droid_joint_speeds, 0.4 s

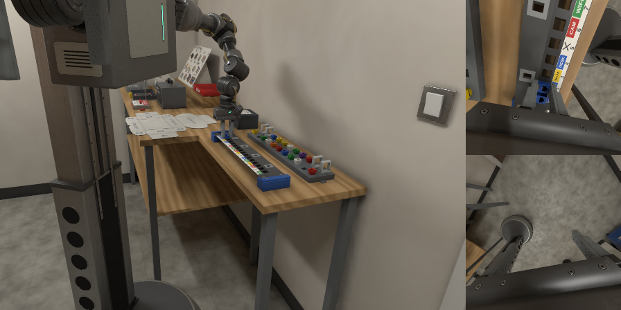R joints 4 131 -8 114 -68 36 116, 328 -560 448, 0 0 -100, 0 -100 0, 110. L joints 68 79 -119 128 -49 -32 -107, 236 445 49, 0 0 -100, -82 -58 0, 22. Torso joints 916. Base. Camera 558 -823 479, -21 91 -37, 97 24 3

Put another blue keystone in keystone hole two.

[0.00, 0.00, 0.00, 0.00, 0.00, 0.00, 0.00, 0.00, 0.00, -0.01, 0.00, 0.01, 0.00, -0.02, 0.01, 0.66, 0.000, 0.000, 0.000, 0.000]
